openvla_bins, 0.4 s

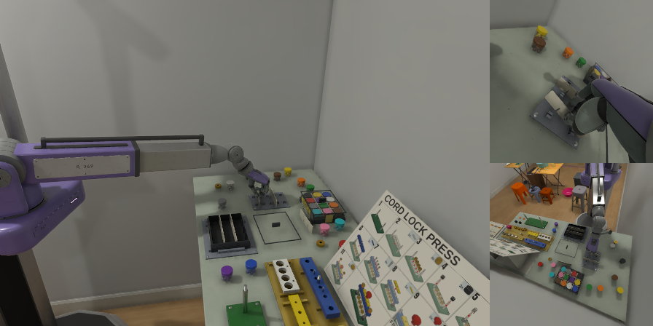R 57 130 1359, -2 90 43, 98 -7 20, 0, tips 15 43 121, 23 59 122, 6 54 123, -8 31 76, -18 31 68. Base. Camera 1539, 1 -90 -43

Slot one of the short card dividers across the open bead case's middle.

126 100 108 128 140 132 0 128 128 128 128 128 128 128 128 128 128 127 125 128 127 125 128 128 128
